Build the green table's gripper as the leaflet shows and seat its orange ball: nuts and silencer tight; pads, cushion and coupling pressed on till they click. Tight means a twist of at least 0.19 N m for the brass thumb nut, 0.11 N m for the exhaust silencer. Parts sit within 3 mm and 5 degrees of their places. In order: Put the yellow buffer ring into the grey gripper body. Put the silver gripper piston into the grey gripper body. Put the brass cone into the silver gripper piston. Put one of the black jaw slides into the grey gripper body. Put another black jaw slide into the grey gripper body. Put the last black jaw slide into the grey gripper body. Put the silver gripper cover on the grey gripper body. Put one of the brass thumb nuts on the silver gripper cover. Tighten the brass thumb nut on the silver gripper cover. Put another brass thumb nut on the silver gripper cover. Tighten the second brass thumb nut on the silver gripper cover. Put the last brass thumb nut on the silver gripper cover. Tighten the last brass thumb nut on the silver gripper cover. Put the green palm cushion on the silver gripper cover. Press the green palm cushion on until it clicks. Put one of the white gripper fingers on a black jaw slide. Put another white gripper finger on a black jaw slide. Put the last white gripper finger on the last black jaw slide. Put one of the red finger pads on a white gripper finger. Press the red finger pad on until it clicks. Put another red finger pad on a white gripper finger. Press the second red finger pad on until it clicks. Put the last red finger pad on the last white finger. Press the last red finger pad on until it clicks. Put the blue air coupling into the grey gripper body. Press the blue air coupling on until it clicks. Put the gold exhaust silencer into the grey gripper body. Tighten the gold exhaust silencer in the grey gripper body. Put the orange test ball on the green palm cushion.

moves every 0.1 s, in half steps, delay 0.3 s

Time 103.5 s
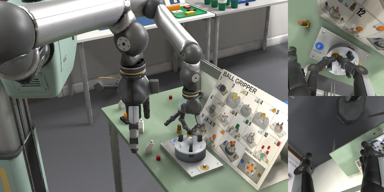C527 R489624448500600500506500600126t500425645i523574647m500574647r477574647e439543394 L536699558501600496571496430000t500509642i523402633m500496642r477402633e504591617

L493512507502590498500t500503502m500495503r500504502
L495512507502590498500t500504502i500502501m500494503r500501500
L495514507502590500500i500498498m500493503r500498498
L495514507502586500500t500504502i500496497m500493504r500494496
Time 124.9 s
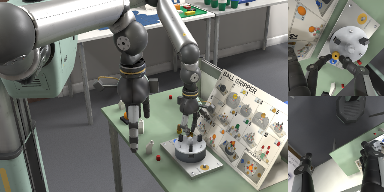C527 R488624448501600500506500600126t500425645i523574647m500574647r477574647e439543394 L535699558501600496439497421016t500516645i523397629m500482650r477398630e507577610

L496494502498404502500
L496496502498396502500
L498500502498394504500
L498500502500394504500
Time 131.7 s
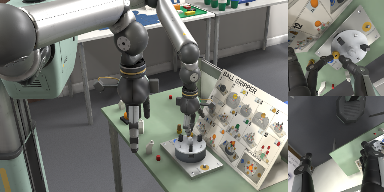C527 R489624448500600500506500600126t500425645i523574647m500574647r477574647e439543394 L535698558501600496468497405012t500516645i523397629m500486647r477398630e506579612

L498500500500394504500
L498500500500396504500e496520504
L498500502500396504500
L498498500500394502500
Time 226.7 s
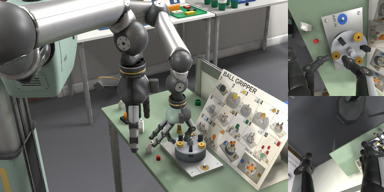C527 R489624448501600500506500600126t500425645i523574647m500574647r477574647e439543394 L524698542504600501597496525029t500524645i523398629m500478647r477400631e506596607

L498500504496396498500
L498498500496398498500e502496496
L496500502496396498500e502498496
L500496500496396498500e502498496
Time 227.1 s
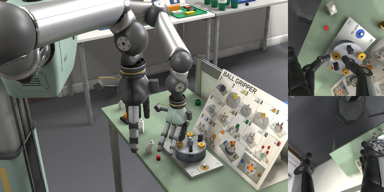C527 R489624448500600500506500600126t500425645i523574647m500574647r477574647e439543394 L524698542505600501550497587029t500524645i523398629m500478647r477400631e506596607

L498500502496396500500e502498496
L498498502496396498500
L498498502496396498500e500500500
L496500502496396498500
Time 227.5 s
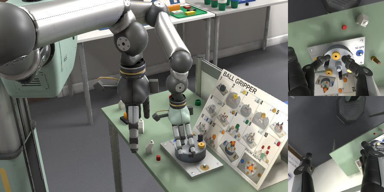C527 R489624448500600500506500600126t500425645i523574647m500574647r477574647e439543394 L524698542504600501473500596029t500524645i523398630m500478647r477400631e506596606

L498498502496396498500e498510500
L496500502496396498500
L500496502496400498500
L498500502498434498500
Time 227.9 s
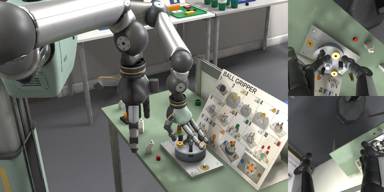C527 R489624448501600500506500600126t500425645i523574647m500574647r477574647e439543394 L524698542504600501412503548029t500524645i523398630m500478647r477400631e506597607

L498500502500474500500
hold
hold
Lt500499500m500501500r500498498
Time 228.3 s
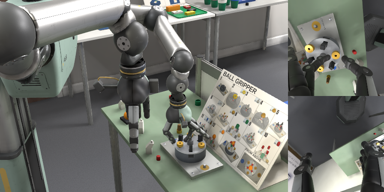C527 R489624448500600500506500600126t500425645i523574647m500574647r477574647e439543394 L524698542504600501401504491029t500524645i523398630m500478647r477400631e505601608

Lt500495500m500505500
hold
Lt500495500m500505500
Lm500502500
Lt500493498m500510497r500498498
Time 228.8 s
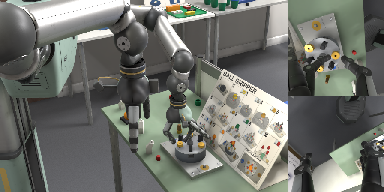C527 R489624448500600500506500600126t500425645i523574647m500574647r477574647e439543394 L524698542503600501401503490024t500522645i523398630m500480647r477400632e505601608

Lt500499500m500501500r500497497
Lt500497499m500504499
Lt500488495i500502502m500516493r500499499
L498498502500500498500t500501500i500500499m500499500r500496497
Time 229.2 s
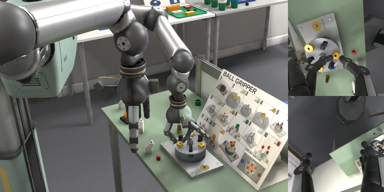C527 R489624448501600500506500600126t500425645i523574647m500574647r477574647e439543394 L524698542503600501401503490012t500516644i523398630m500487645r477401632e505601608

L498500500t500502502m500495503r500497498
L498512500500502498500i500498498m500491504r500496496
L498524502500504498500i500498498r500498498
L496524502500538502500t500501500r500497497
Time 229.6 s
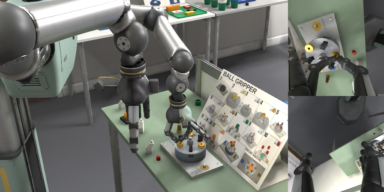C527 R489624448500600500506500600126t500425645i523574647m500574647r477574647e439543394 L524698542504600501401504490002t500512643i523399631m500492644r477400632e505601608

L496522502504584504500m500496503r500497498e505490491
L496522502504606504500i500496497m500494503e508480485
L496520504504610504500t500494498i500497497m500502500r500499499e507480489
L494520505504614504500t500487495i500501500m500512496r500504503e505484491
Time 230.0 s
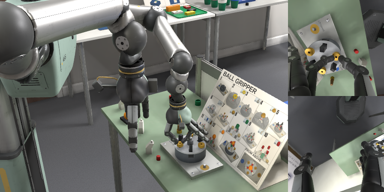C527 R488624448501600500506500600126t500425645i523574647m500574647r477574647e439543394 L524699542505600500401505511009t500515644i523401633m500489644r477400631e505601607

L494520505504612502500t500480491i500505504m500523489r500506505e506482485
L496520504504612502500t500474486i500506505m500533480r500506505
L500516498504614502500t500481490i500506505m500523486r500506505
L500514498504614502500t500485494i500507505m500516491r500507505
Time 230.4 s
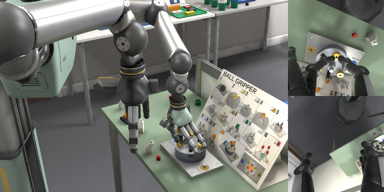C527 R488624448501600500506500600126t500425645i523574647m500574647r477574647e440543394 L524699542504600500443502582001t500512642i523401632m500493642r477400631e507595606

L498514496502612502500t500488496i500507504m500512495r500507505e506480479
L498514496502612504500t500491497i500507504m500508497r500507504e506474477
L496514496502614504500t500492498i500507504m500506498r500507504e505478475
Re502502502 L496514496502614504500t500493499i500507504m500504499r500506503e502490484
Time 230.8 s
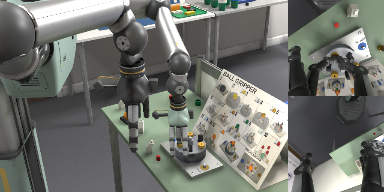C527 R488624449501600500506500600126t500425645i523574647m500574647r477574647e440543394 L524700542504600501523498597000t500509641i523408638m500498640r477408638e508589603

L494514499502612504500t500495499i500507504m500502500r500506503e501502490
Re504498500 L494516499502612504500t500496500i500506503m500501501r500506503e500512498
L492516499502612504500t500498500m500498502r500505502e500512496
Re500498500 L492516501504614504500t500500501i500503501m500496503r500504502e501512494
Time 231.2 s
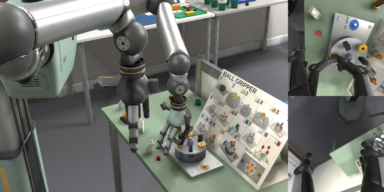C527 R488624448501600500506500600126t500425645i523574647m500574647r477574647e439543394 L525700542504600502589496546000t500509642i523417643m500497641r477416642e509583599

Re500498502 L492516501504614504500i500501500m500495503r500501500e500514496
L492516503504614504500t500502502i500497499m500495504r500497499e501508492
L492516505504612504500i500495497r500495498e500512496
Re502498502 L492516505506612503500t500500501i500495498m500496503e501512494
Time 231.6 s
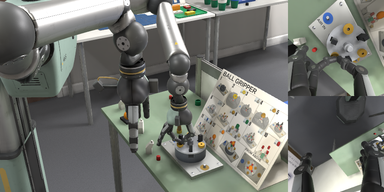C527 R488624448501600500506500600126t500425645i523574647m500574647r477574647e439543394 L525700541505600501593496463000t500509642i523422645m500496641r477422645e509582598

L492516505506612503500r500498499e499512492
Re502502502 L493516507506614503500t500501502i500498499m500495504r500498499e500516500
L495516509504614504500i500499499e500510498
L495516509504612504500t500501501m500497503e500512498
